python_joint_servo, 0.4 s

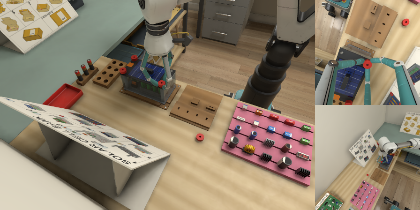R joints 87 77 -69 127 96 -101 58, 471 -368 929, 0 0 -100, 99 -13 0, 19, tips 0 -16 198, 14 7 199, -14 8 198. Torso joints 272. Base. Camera 872 -144 1409, -52 -32 -79, -45 89 -7
arm.servo_j([1.522, 1.336, -1.208, 2.213, 1.667, -1.764, 1.010])
arm.gripper.move(0.019)
arm.move_thumb(0.000, -0.016, 0.198)
arm.move_index(0.014, 0.007, 0.199)
arm.move_middle(-0.014, 0.008, 0.198)
torso.move(0.272)
base.move(0.000, 0.000, 0.000)

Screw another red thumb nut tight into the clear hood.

arm.servo_j([1.523, 1.339, -1.221, 2.213, 1.664, -1.754, 1.695])
arm.gripper.move(0.005)
arm.move_thumb(0.000, -0.007, 0.196)
arm.move_index(-0.006, 0.003, 0.192)
arm.move_middle(0.001, -0.003, 0.192)
torso.move(0.274)
